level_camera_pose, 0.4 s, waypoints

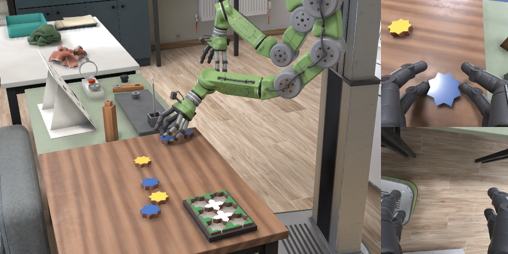R 74 723 2241, -20 98 5, -41 -13 90, 126, tips 18 -74 147, 18 74 147, -18 74 147, -18 -74 147. L -121 818 1777, -67 64 -38, -49 0 87, 50, tips 18 32 146, 18 -34 147, -18 -34 147, -18 34 147. Base. Camera 852, -1 41 91, 100 3 0
R519681810480598505459487590126t500500500i500500500m500500500r500500500 L470705694433564462451500587050t500500500i500500500m500500500r500500500 B500500500

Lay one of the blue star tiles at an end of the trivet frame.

R519681810480598506459486590126 L470705694433564462451500587041t500494499i500509499m500509499r500491499
